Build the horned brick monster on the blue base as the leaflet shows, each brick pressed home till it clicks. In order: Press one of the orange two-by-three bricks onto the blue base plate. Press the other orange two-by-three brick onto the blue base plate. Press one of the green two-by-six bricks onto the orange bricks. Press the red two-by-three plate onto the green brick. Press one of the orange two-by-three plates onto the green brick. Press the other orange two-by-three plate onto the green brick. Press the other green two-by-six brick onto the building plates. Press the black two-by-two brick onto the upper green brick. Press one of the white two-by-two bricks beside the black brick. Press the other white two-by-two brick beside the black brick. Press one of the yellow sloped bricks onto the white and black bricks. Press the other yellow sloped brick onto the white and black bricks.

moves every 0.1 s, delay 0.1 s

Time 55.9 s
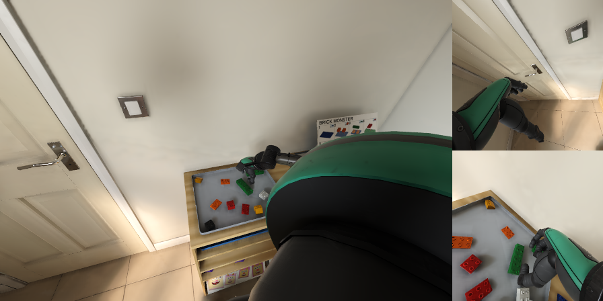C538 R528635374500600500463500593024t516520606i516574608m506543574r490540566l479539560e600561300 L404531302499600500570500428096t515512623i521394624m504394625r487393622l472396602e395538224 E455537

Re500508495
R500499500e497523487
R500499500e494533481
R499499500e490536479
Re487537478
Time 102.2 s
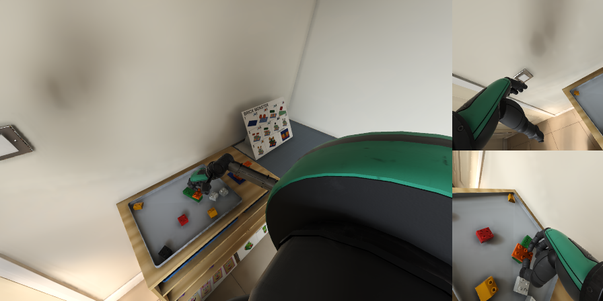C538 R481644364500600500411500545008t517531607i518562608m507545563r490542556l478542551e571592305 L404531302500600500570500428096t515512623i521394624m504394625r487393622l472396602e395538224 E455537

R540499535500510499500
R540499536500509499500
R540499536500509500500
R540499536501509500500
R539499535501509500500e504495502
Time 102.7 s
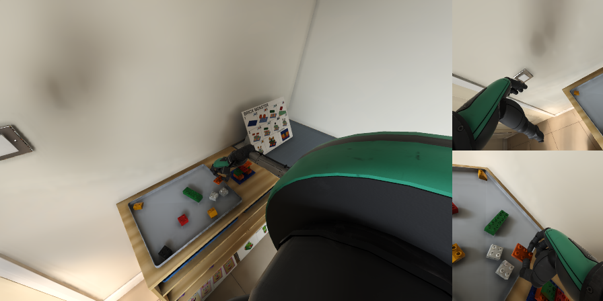C538 R503644383500600500420500560008t517531607i518562608m507545563r490542556l478542551e577587307 L404531302500600500570500428096t515512623i521394624m504394625r487393622l472396602e395538224 E455537

R540500535500509499500
R540502535500509499500
R532506529500508500500
R519511518501506500500
R508512508
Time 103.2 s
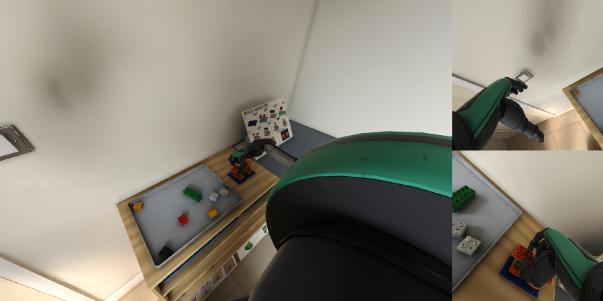C538 R521646399500600500430500571008t517531607i518562608m507545563r490542556l478542551e576585309 L404531302499600500570500428096t515512623i521394624m504394625r487393622l472396602e395538224 E455537

R502508502
R500503500
hold
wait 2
R500501500499501500500
R500503502499502500500
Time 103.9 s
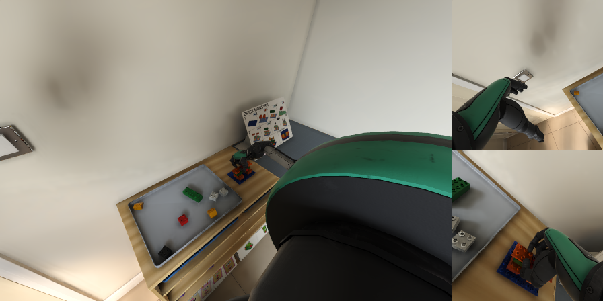C538 R522649399500600501430500572008t517531607i518562608m507545563r490542556l478542551e575586309 L404531302499600500570500428096t515512623i521394624m504394625r487393622l472396602e395538224 E455537

R500504503499503501500
R500503502
R500503500
R500502500
hold
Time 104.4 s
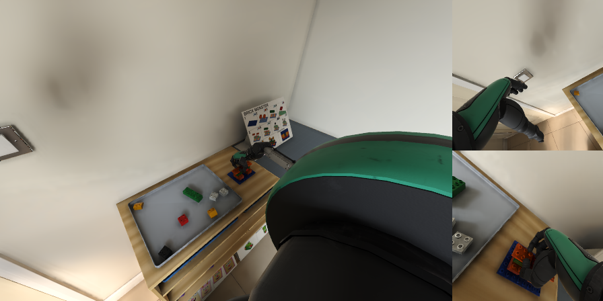C538 R522650400500600499433500574008t517531607i518562608m507545563r490542556l478542551e574586310 L404531302499600500570500428096t515512623i521394624m504394625r487393622l472396602e395538224 E455537

R500502500
R499502499
R500503499
hold
R501503499
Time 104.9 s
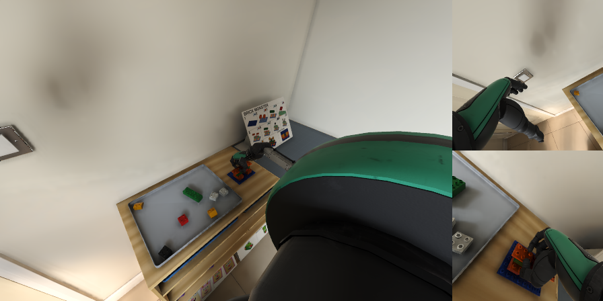C538 R522651400499600500433500574008t517531607i518562608m507545563r490542556l478542551e574587310 L404531302499600500570500428096t515512623i521394624m504394625r487393622l472396602e395538224 E455537

R501504499
R501506499
R501509499
R501511498
R500512498
R501513498
R500501501500500500500
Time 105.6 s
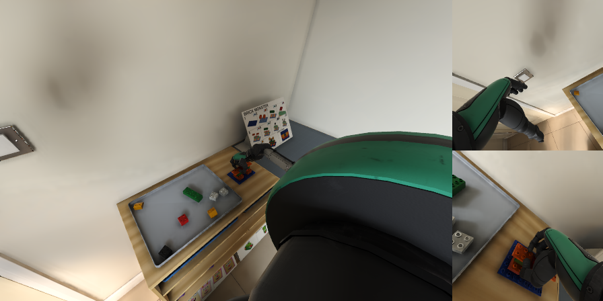C538 R522652401499600500433499574008t517531606i518563607m507545563r490542556l478542551e573587310 L404531302499600500570500428096t515512623i521394624m504394625r487393622l472396602e395538225 E455537

R500500501
R500501501
hold
hold
hold
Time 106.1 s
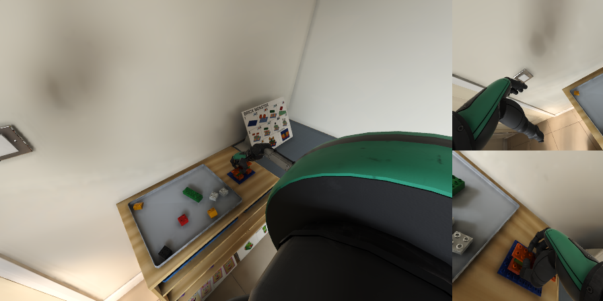C538 R522651400499600500433499574008t517531606i518562608m507545563r490542556l478542551e574587309 L404531302499600500570500428096t515512623i521394624m504394625r487393622l472396602e395538224 E455537

R501501499499500499500t501505498i501494498r500501500
Rt500501500i500499500r500501500
Rt500499500i500501500r500499500
Rt500498500i500502500r500499500
Rt500497500i500503500
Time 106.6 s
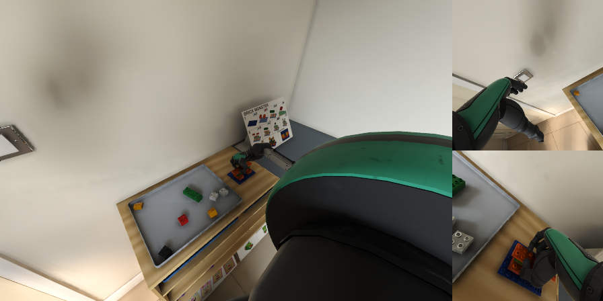C538 R522651400500600499433500574009t517530606i518563607m507545563r490541556l478542551e574587310 L404531302499600500570500428096t515512623i521394624m504394625r487393622l472396602e395538224 E455537

hold
R500500500t500498500
Ri499502501
R499497500i499502501
R497490498500503500500
R490485494500508500500m500499502r500500502l500499501
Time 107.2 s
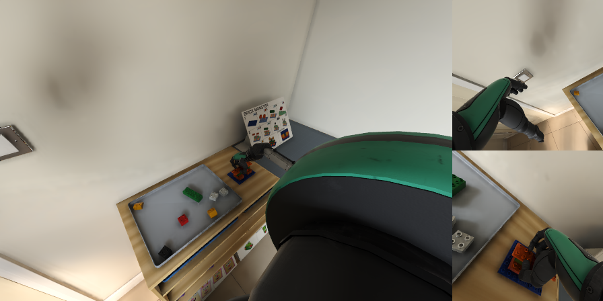C538 R522651400500600499433500574013t517528606i517566608m507545563r490541556l478542551e575586309 L404531302499600500570500428096t515512623i521394624m504394625r487393622l472396602e395538224 E455537

R476487485500516500500m500499506r500499504l501498503
R464491478500522499500r500499503l501497504
R458496475500525499500m500500506r500499506l501499505
R457498475500526500500m500500506
R458499475500526500500r500500504l500500503
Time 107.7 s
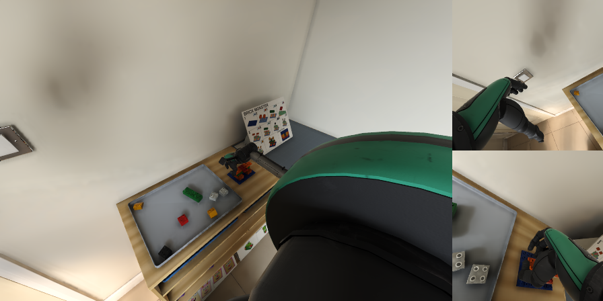C538 R506646390500600499463501593012t517527606i517566608m507544570r490540562l479539556e567595303 L404531302499600500570500428096t515512623i521394624m504394625r487393622l472396602e395538224 E455537

R458499476500526500500r500500502
R457499475500525499500r500500502l500500502
R457500475500525499500
R457501475500526499500
R458503475499526499500
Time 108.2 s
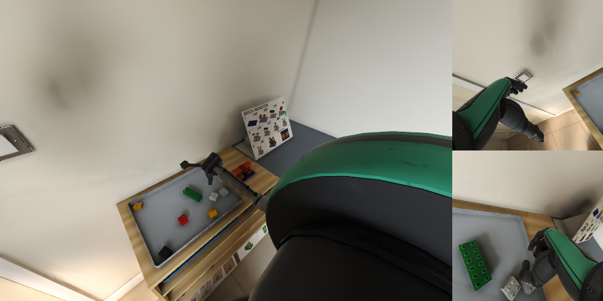C538 R483646377500600500511500599012t517527606i517567608m507544574r490540566l478539560e542605297 L404531302499600500570500428096t515512623i521394624m504394625r487393622l472396602e395538224 E455537

R459508475499525500500e451499498
R465514479500523500500e463493507
R481517488500516499500e479492511
R494516496500509499500e492494509
R500511500499504500500e498497505
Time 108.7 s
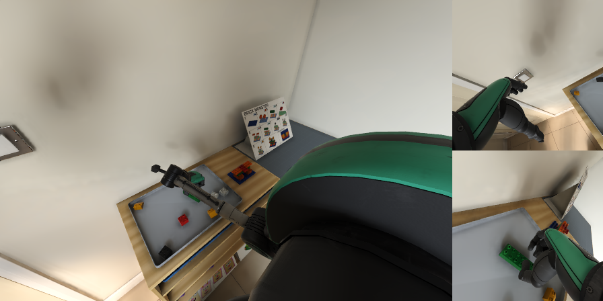C538 R467652368501600500547500588012t517527606i517567608m507544574r490540566l478539560e526603299 L404531302499600500570500428096t515512623i521394624m504394625r487393622l472396602e395538224 E455537

R501505500
hold
R500500500
hold
R500500500
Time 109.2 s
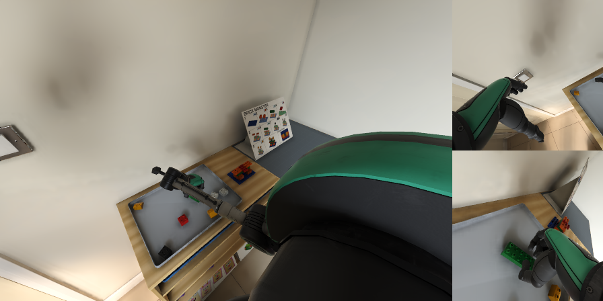C538 R467654368501600499549500587012t517527606i517567608m507544574r490540566l478539560e526602300 L404531302499600500570500428096t515512623i521394624m504394625r487393622l472396602e395538224 E455537

hold
hold
R499503500501501501500
R498506500502501501500
R499508500
R500508500
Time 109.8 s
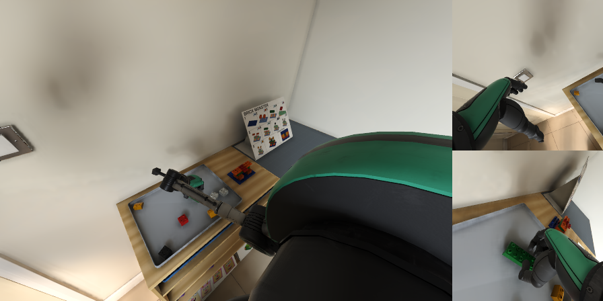C538 R466657368500600501550499587012t517527606i517567608m507544574r490540566l478539560e526603299 L404531302499600500570500428096t515512623i521394624m504394625r487393622l472396602e395538224 E455537

R500507500
R500505500
R500503500
hold
Rt500500501i500499500
hold
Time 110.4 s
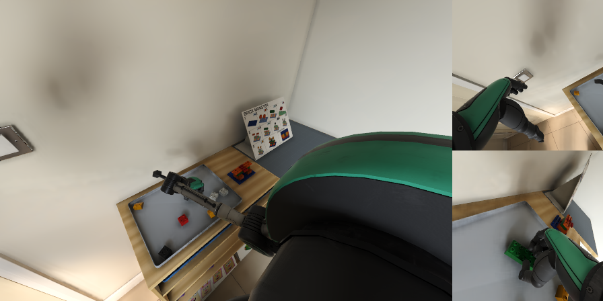C538 R466659368500600501550500587012t517529606i517567608m507544574r490540566l478539560e525603299 L404531302499600500570500428096t515512623i521394624m504394625r487393622l472396602e395538224 E455537

Rt501502501
Rt501505500
hold
Rt500500499i500497499
Rt500502498i501494497m500500499r500500498l501500499
Rt501505498i502491496m500500497r500500497l501500497
Rt501507498i502491496r500500497
Rm500500497r500500497l501500497
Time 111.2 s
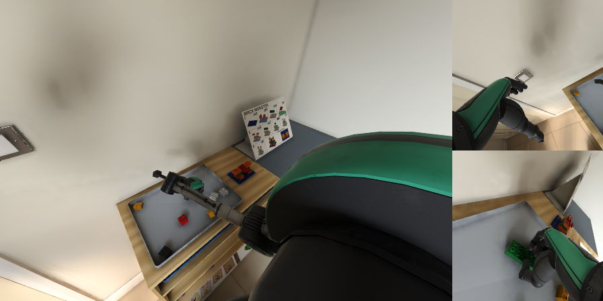C538 R466659368500600501550500587011t517528606i517566608m507544572r490540564l479539558e525603299 L404531302499600500570500428096t515512623i521394624m504394625r487393622l472396602e395538224 E455537

Rm500500497r500500497
Rm500500497r500500497l500500498
Rm500500497r500500497l500500498
hold
Rm500500497r500501497l500501498
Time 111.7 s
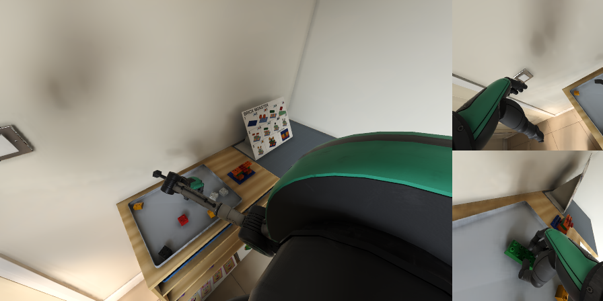C538 R466659368500600501550500587011t518529606i518566608m507544567r490540559l479539554e525603299 L404531302499600500570500428096t515512623i521394624m504394625r487393622l472396602e395538224 E455537

hold
Rm500500497l500501498
hold
Rm500501498r500501499l500501499
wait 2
R500500500t500504499i500496498
R500499500t499500500i500499500
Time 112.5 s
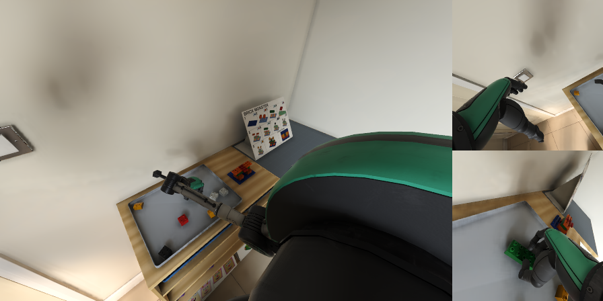C538 R466659368500600501550500587012t518529606i518566608m507545562r490541556l478541551e525603299 L404531302499600500570500428096t515512623i521394624m504394625r487393622l472396602e395538224 E455537

Rt500499500i501500500m500499501r500499500
R500498500t500500499i501500500
Rt501500500i500501500m500499502r500500501l500499501
R501499499t500500501i499500500m500499505r500498503
R501501499m500500506r500499505l501498505
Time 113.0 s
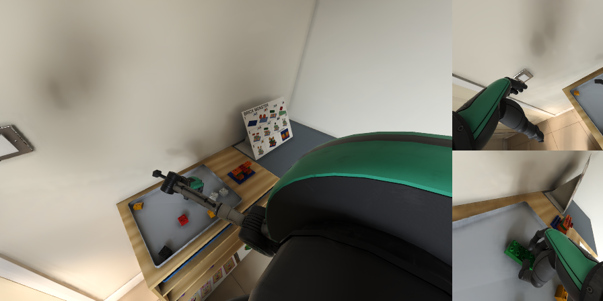C538 R466658368500600501550499587011t518528606i518567608m507544564r490541557l478541552e525603299 L404531302499600500570500428096t515512623i521394624m504394625r487393622l472396602e395538224 E455537

R500502499m500500506l500500504
Rm500500505r500500503l500499503
Rr500500502l500500502
R500501500t500499500r500500502
Ri500499499l501500502
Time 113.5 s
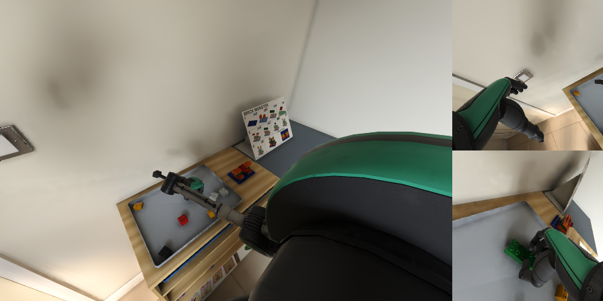C538 R466659367500600501550499587011t517528606i517567608m507543573r491539563l478539557e525603299 L404531302499600500570500428096t515512623i521394624m504394625r487393622l472396602e395538224 E455537

Rt500502500m499500502r500501503l501500503
Rt500504501
hold
Rt500501500i500497499m500501500
Rt500503498i501493497m500500497r499500497l500500497
Rt501506497i502491496
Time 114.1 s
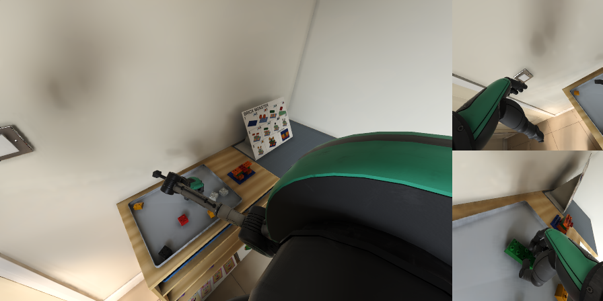C538 R466659367500600501550500587010t517530606i517567608m506543573r490540565l479539559e525603299 L404531302499600500570500428096t515512623i521394624m504394625r487393622l472396602e395538224 E455537

Rm500500497r500500497
Rm501500497r500500497l501500498
Ri501492497m501500497l501501498
Rm500500497r500500497l501501498
Rm500500497r500500497l500500498
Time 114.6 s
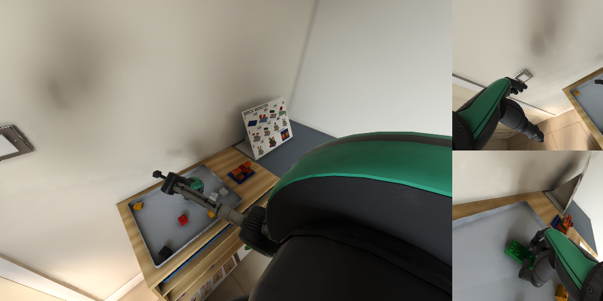C538 R466659368500600501550499587010t518529606i517566608m507543568r490540561l479540555e525603299 L404531302499600500570500428096t515512623i521394624m504394625r487393622l472396602e395538224 E455537

hold
Rm500500497r500501497l500500498
hold
hold
Rt500507497m500501498r500501499l500501499
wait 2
Rm500501500r499502499l500501499
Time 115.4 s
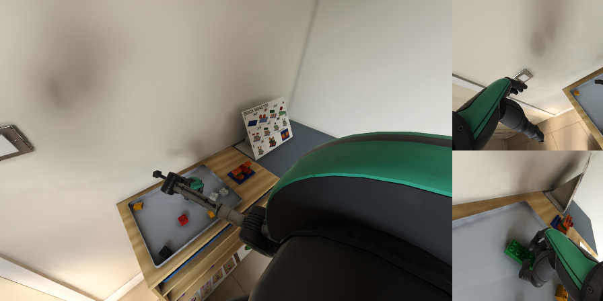C538 R466659368500600501550499587011t518529606i517566608m506545563r490542556l478542551e525603299 L404531302499600500570500428096t515512623i521394624m504394625r487393622l472396602e395538224 E455537

R500499500
R500493500
R501484500500499500500t500506498i501493497
R507470504500491500500t500503499i501496498
R515461508500483500500r500500501
R527467516500479500500m500500501l501499501
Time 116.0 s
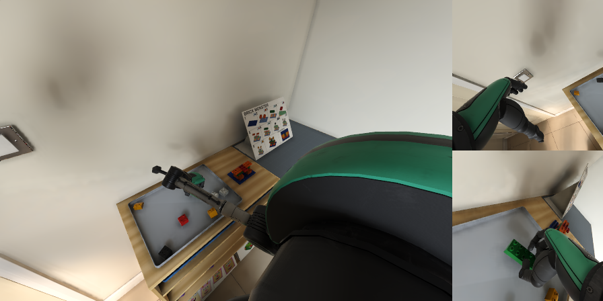C538 R469647369500600501539499592011t518529606i517566608m506545563r490543556l478542551e533603300 L404531302500600500570500428096t515512623i521394624m504394625r487393622l472396602e395538224 E455537

R537479523499477500500t500504498i501495498e550493514
R541488526499476500500t500505498e554488513
R542492527500476500500t500506498i501494498m500500499l500500499
R543495528500476500500t500507497i501493497r500500499
R544496528500476501500i501492497
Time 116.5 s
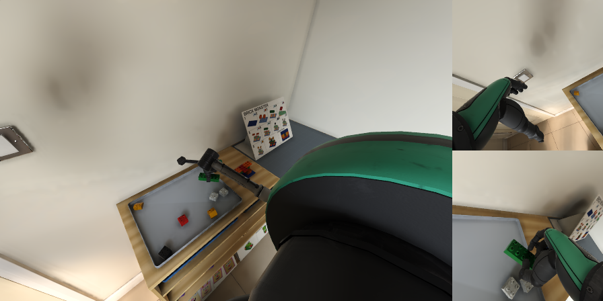C538 R491640383500600500495500600011t518529606i518566608m506545563r490543556l478541551e560597306 L404531302500600500570500428096t515512623i521394624m504394625r487393622l472396602e395538224 E455537

R544497528500477501500
R544498528500477500500t500508497
R544499528499476500500
R543500528499476500500
R543502528500477501500
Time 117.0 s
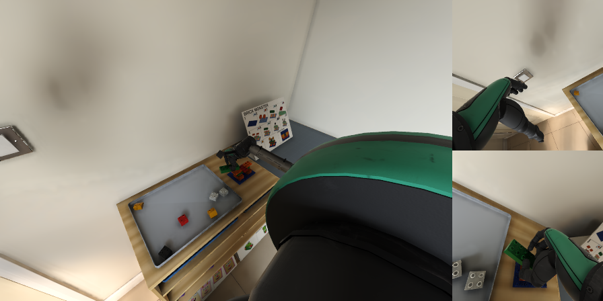C538 R514640397501600499452502588011t518529606i517566608m506545563r490543556l478541551e578582311 L404531302499600500570500428096t515512623i521394624m504394625r487393622l472396602e395538224 E455537

R542504527500478501500
R529507519501483501500
R514511509501490500500
R504511502500495500500
R501505500
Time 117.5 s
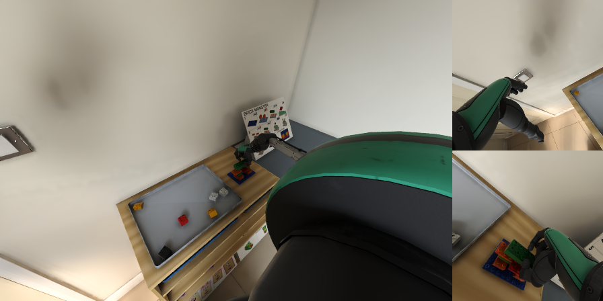C538 R528644406500600499431501572011t517529606i517566608m506545563r490543556l478541551e577578315 L404531302499600500570500428096t515512623i521394624m504394625r487393622l472396602e395538224 E455537

R500501500
hold
hold
R500501499
R499502499502498500500
R499502499504495500500
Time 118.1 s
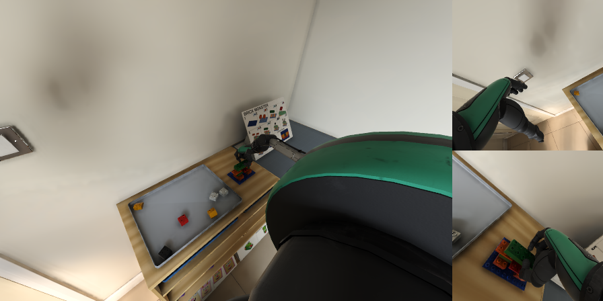C538 R528645406500600500430500571011t517529606i517566608m506545563r490543556l478541551e577579315 L404531302499600500570500428096t515512623i521394624m504394625r487393622l472396602e395538224 E455537

R499503499
R500503499
R500502500
R499502500t500505497i501494497l500501500
R500502499t500505498i501495498
Ri501494497
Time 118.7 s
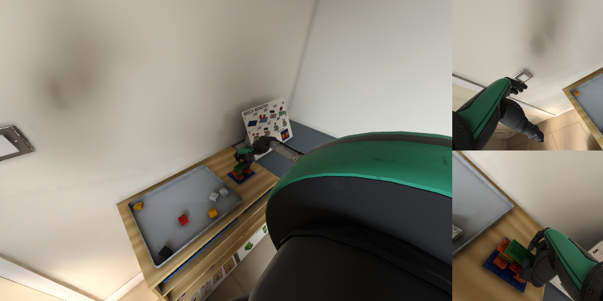C538 R527646406500600503428498569011t517529606i517566608m506545563r490543556l478542551e577580314 L404531302499600500570500428096t515512623i521394624m504394625r487393622l472396602e395538224 E455537

R501503499t500506498i501493497
R501503500t501507498
Rt501508497i502492496
R501504501
R500506500
R500508499i501492497
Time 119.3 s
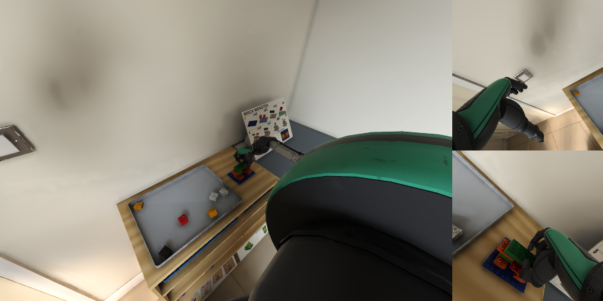C538 R527646406500600503428498569011t518529606i518566608m506545563r490543556l478542551e577580315 L404531302499600500570500428096t515512623i521394624m504394625r487393622l472396602e395538224 E455537

R501510498
R501512498
R501514498
R500516498
R500519497
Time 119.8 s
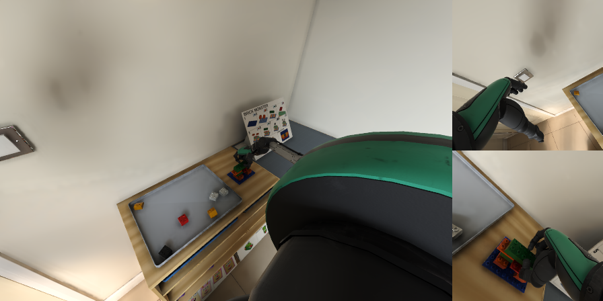C538 R527647407500600504428497569011t517529604i517567608m506545563r490543556l478542551e576580315 L404531302499600500570501428096t515512623i521394624m504394625r487393622l472396602e395538225 E455537

R501521497
R501523497
R500523497
R500503503499500500500
hold
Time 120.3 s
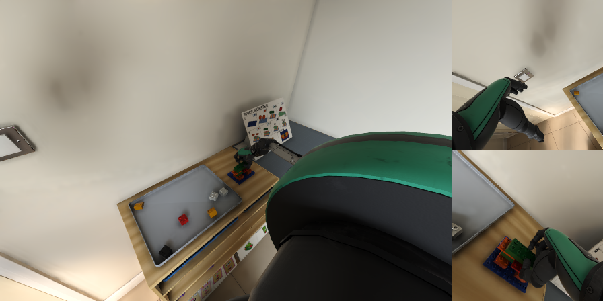C538 R527647407499600504428497569011t517530604i517567607m506545563r490543556l478542551e576581316 L404531302499600500570501428096t515512623i521394624m504394625r487393622l472396602e395539225 E455537

hold
R500504499500500500500
hold
hold
R500505499499500499500
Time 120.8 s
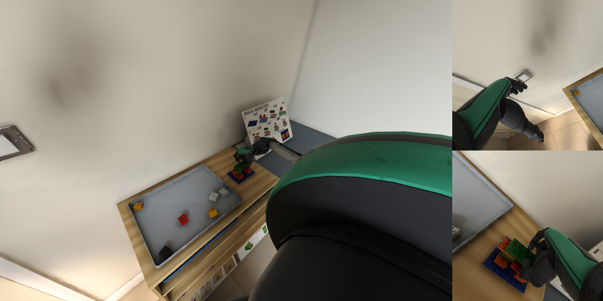C538 R527647407499600504428496569011t518530605i517567608m506545563r490543556l478542551e576580314 L404531302499600500570500428096t515512623i521394624m504394625r487393622l472396602e395538224 E455537

R499507499497500498500
R499509500496500496500
R499511500495500495500
R498513500495500495500
R498515500
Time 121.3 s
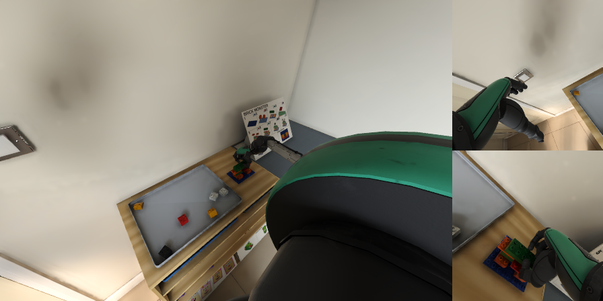C538 R527647408504600500428503569012t518529605i517566607m506545563r490543556l478542551e573580318 L404531302499600500570501428096t515512623i521394624m504394625r487393622l472396602e395538225 E455537

R498517500497500498500
R498519500
R498521500
R497523500
R497525500
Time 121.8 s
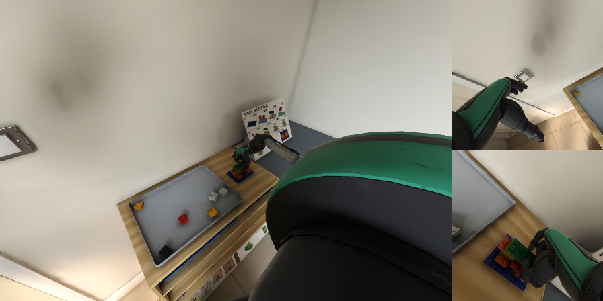C538 R526648409506600498428506569012t518528604i518566606m506545563r490543556l478542551e570580320 L404531302499600500570501428096t515512623i521394624m504394625r487393622l472396602e394539226 E455537

R497527499
R500504505499500500500
hold
hold
hold
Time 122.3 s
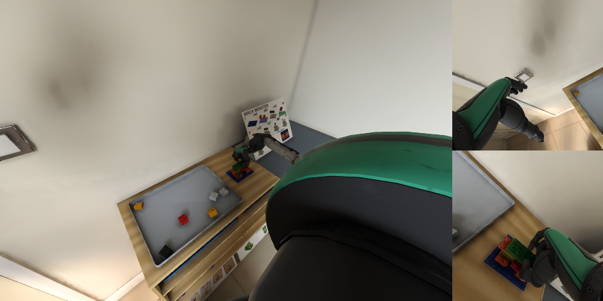C538 R526647409505600497428506569012t518529605i517566608m506545563r490543556l478542551e570579319 L404531302500600500570500428096t515512623i521394624m504394625r487393622l472396602e395538224 E455537

R501505497
hold
hold
R500501501500500500500
hold
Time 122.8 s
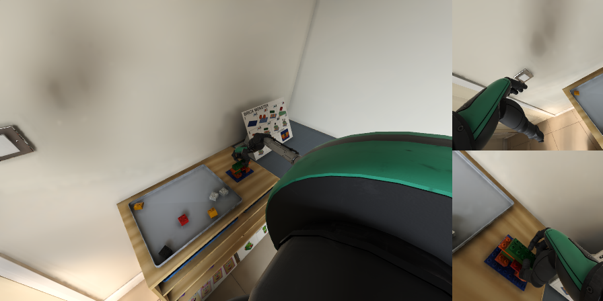C538 R525647409505600498428505569011t518529605i517566608m506545563r490543556l478542551e570580319 L404531302499600500570500428096t515512623i521394624m504394625r487393622l472396602e395538224 E455537

hold
hold
hold
R500500500
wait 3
R501501499t500505499i501495498
R502504498t500501500i500499500
R502506498t500499500i500501500
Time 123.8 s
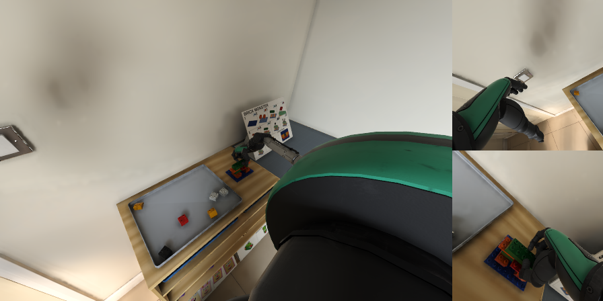C538 R525647409505600498428505569011t518530606i517566608m506545563r490543556l478542551e570580319 L404531302499600500570500428096t515512623i521394624m504394625r487393622l472396602e395538224 E455537

R502505498499500499500
R501501497499499499500
R499493495500497500500i500499500
R492486488500492500500
R481485473500485501500m500499502r500499502l500499501
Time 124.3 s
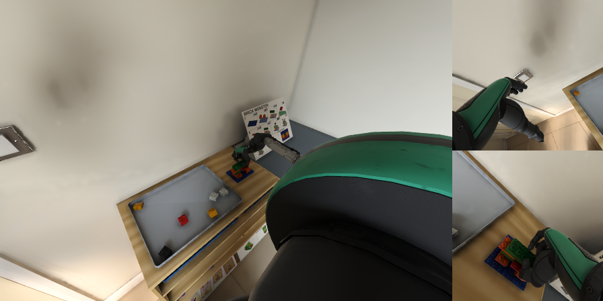C538 R525646407506600498426506567012t518529605i517567608m506545563r490543556l478542551e573579318 L404532302499600500570500428096t515512623i521394624m504394625r487393622l472396602e395538224 E455537

R473490460500481501500m500499506r500498504l500499503
R470496455500479501500t500499501i500499500r500499503l501499504
R469499455499478501500m500500506r500499506l501498506
R469500455499478501500m500500505r500499505
R468500455499478501500m500500505r500499505l500500503
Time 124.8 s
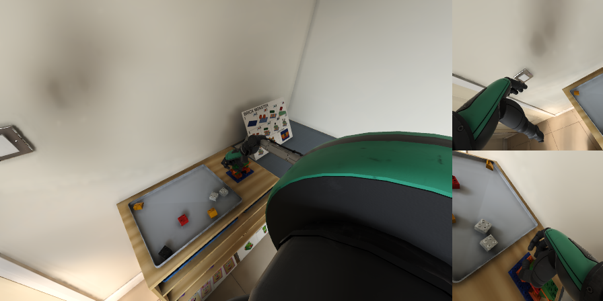C538 R510642386505600500407505536012t518528606i517566608m506544570r490541562l478540556e579579313 L404531302499600500570500428096t515512623i521394624m504394625r487393622l472396602e395538224 E455537

R468500455499478501500r500500502l500500502
R469500455499479501500r500500502
R469500455499479501500
R469500455499478501500l501500501
R469499456499478501500
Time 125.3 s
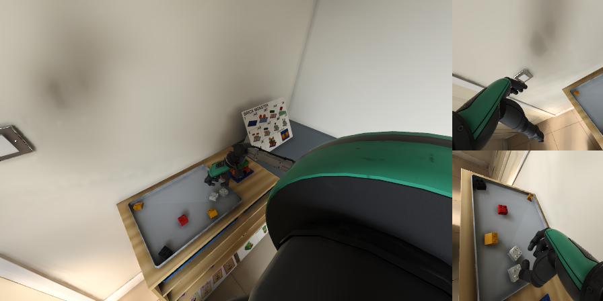C538 R493642363504600501400504496012t518528606i517566608m506544574r490540566l478539559e577582312 L404531302499600500570500428096t515512623i521394624m504394625r487393622l472396602e395538224 E455537

R469499456499479501500
R470499456500479501500
R470500456499479501500
R469500456499479501500
R469500456499479501500
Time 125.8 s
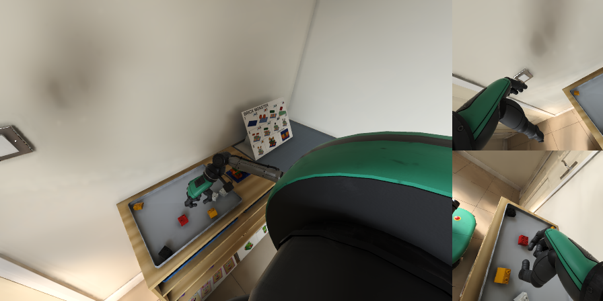C538 R475642339502600501410502457012t518528606i517566608m506544574r490540566l479539560e567588314 L404531302499600500570500428096t515512623i521394624m504394625r487393622l472396602e395538224 E455537

R470499456499478500500
R470499456499478500500
R469501457499479501500
R471507459499479501500
R475519464499479501500
